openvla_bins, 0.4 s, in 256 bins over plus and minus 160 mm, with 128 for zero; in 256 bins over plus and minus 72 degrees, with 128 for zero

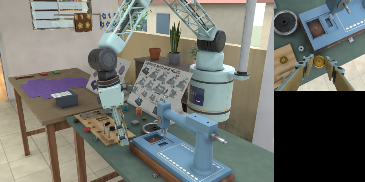R -55 192 1063, 22 92 33, 4 33 -94, 44. Base. Camera 610, -1 -95 -32

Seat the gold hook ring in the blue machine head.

164 105 123 128 172 144 52 128 128 128
